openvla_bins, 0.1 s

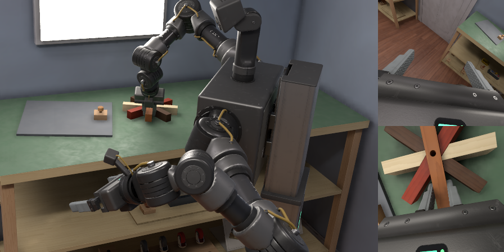R -155 -55 2308, -6 62 78, 100 7 3, 26. L -208 149 1307, -71 17 68, 59 -40 71, 110. Base. Camera 983, 8 -90 -43

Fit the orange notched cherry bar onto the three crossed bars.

128 129 129 128 128 128 2 128 128 128 128 128 128 255 128 128 128
